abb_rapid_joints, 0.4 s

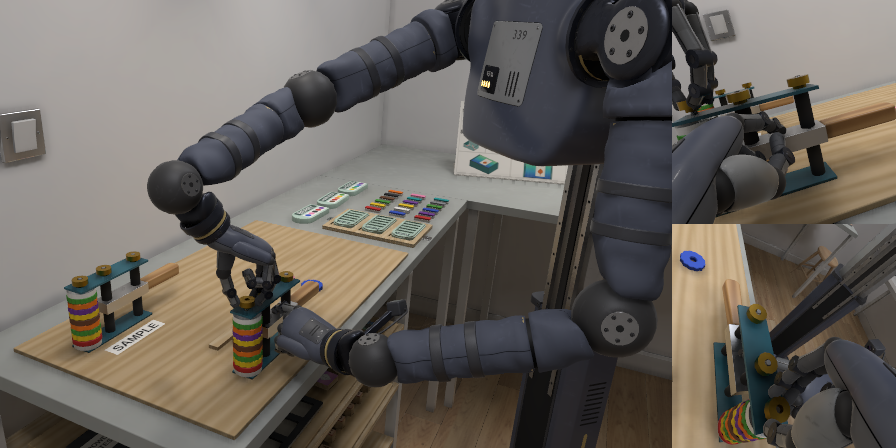R joints 67 -3 -88 37 92 -106 -149, 505 -38 997, 0 0 -100, -98 -19 0, 19, tips 15 29 124, 24 62 126, 6 64 126, -10 40 66, -21 39 59. L joints 3 12 -34 76 103 -33 -75, 416 -59 893, 3 -69 -73, -64 54 -54, 0, tips 33 -78 94, 28 -109 121, 6 -40 64, -10 -37 59, -22 -38 54. Torso joints 909. Camera 623 767 1423, -29 -89 -35, -96 29 4
T_ROB_R: MoveAbsJ [67.1,-3.0,-87.8,37.1,91.9,-105.9,-148.9], vmax, fine, tool0;
T_ROB_R: g_MoveTo 19.3;
T_ROB_R: Set_thumb [14.6,28.6,124.5];
T_ROB_R: Set_index [24.4,61.6,126.0];
T_ROB_R: Set_middle [6.3,64.3,125.7];
T_ROB_R: Set_ring [-9.7,40.1,66.3];
T_ROB_R: Set_little [-21.1,38.8,59.4];
T_ROB_L: MoveAbsJ [3.1,11.8,-34.3,75.6,102.9,-32.9,-74.7], vmax, fine, tool0;
T_ROB_L: g_MoveTo 0.0;
T_ROB_L: Set_thumb [32.5,-78.3,94.3];
T_ROB_L: Set_index [28.5,-109.4,121.1];
T_ROB_L: Set_middle [5.5,-40.1,63.9];
T_ROB_L: Set_ring [-9.7,-37.3,58.8];
T_ROB_L: Set_little [-22.2,-37.6,54.5];
Set_torso [909.5];

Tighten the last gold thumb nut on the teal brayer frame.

T_ROB_R: MoveAbsJ [61.6,11.2,-76.5,52.7,98.8,-89.1,-107.5], vmax, fine, tool0;
T_ROB_R: g_MoveTo 3.1;
T_ROB_R: Set_thumb [16.0,38.7,121.8];
T_ROB_R: Set_index [23.1,55.9,124.2];
T_ROB_R: Set_middle [5.6,55.8,123.3];
T_ROB_R: Set_ring [-9.7,40.1,61.7];
T_ROB_R: Set_little [-20.2,38.8,56.2];
T_ROB_L: MoveAbsJ [3.9,12.3,-35.7,74.4,100.9,-31.8,-72.3], vmax, fine, tool0;
T_ROB_L: Set_thumb [32.9,-78.1,94.3];
T_ROB_L: Set_index [21.8,-83.7,125.6];
T_ROB_L: Set_middle [5.6,-40.1,63.8];
T_ROB_L: Set_ring [-9.7,-37.4,58.6];
T_ROB_L: Set_little [-21.6,-36.8,54.8];
